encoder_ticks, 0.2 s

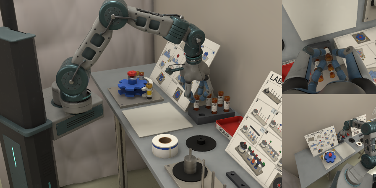R joints 117 -71 28 89 -22 55 -31, 360 -414 92, 23 7 -97, 97 6 24, 35, tips 0 -27 158, 27 0 158, 0 27 158, -27 0 157. Torso joints 575. Base. Camera -757 -1177 687, 66 63 -40, 68 -73 -4
3379,1240,2370,3055,1799,2668,1693,35,0,-27,158,27,0,158,0,27,158,-27,0,157,575,0,0,2048

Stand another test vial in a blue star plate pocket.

3381,1236,2375,3062,1806,2657,1687,35,0,-27,158,26,0,158,0,27,158,-27,0,157,575,0,0,2048
